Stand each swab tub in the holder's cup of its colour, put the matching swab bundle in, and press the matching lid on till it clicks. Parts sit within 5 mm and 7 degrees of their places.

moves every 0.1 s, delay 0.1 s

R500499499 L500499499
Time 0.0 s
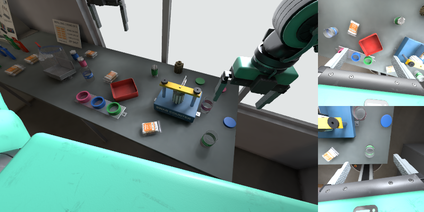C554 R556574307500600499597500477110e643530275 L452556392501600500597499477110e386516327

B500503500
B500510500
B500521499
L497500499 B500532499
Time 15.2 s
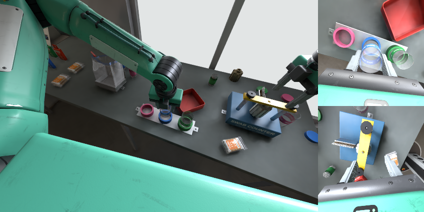C554 R611585321500600500494500400068e659545242 L507608327504599517597500477049e423520344

R541499500500519500500
R541499500500518500500
R542500500500519499503
R541501500500519499500
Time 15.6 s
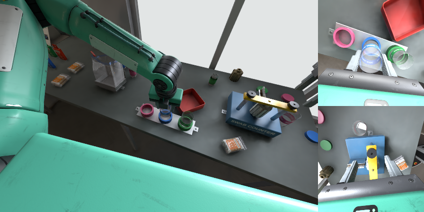C554 R629584322500600499467499406068e660546235 L507608327504599517597500477049e422520344

R538503500501518500500
R531513501501514500500
R523526500500510499500
R512539500500506499500
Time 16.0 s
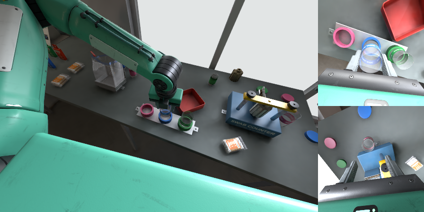C554 R644589323499600500445500416071e661549231 L507608327504599517597500477049e422520344

R504545500e500507499
R500539499
R499526499
R498513499
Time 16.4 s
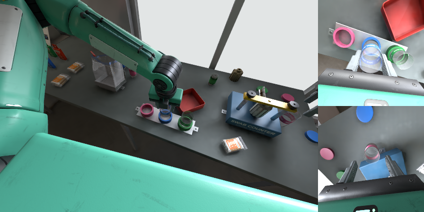C554 R647606323500600500442500418071e661552230 L507608327504599517597500477049e422520344

hold
hold
R499498499
hold
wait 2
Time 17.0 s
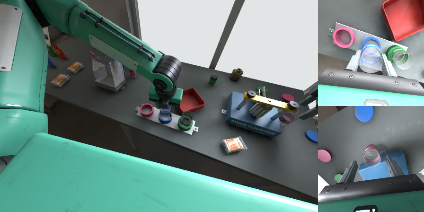C554 R646608323500600500443500418071e661552230 L507608327504599517597500477049e422520344

R498498500
hold
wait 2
L500503501
L501507503
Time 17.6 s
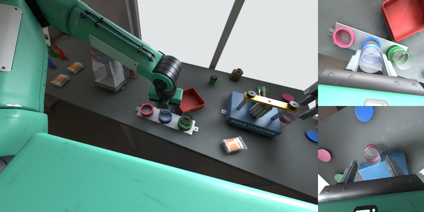C554 R646608323500600500443500418071e661552230 L507608328504598517597500477049e423520345

L501509503
L500509501
L499508499
R498499499 L498506498
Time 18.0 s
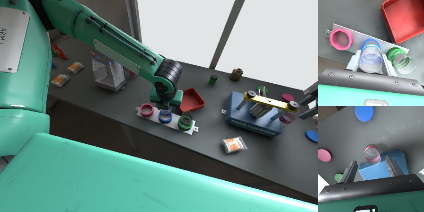C554 R646608323500600500443500418071e661552230 L508612329504599517597500477049e424523346

R496503500500498500500 L498504496
R495508501500495500500 L498502495
R495518501500495499500 L498502496499500500500
R496527501500497499500 L498503497498500500500
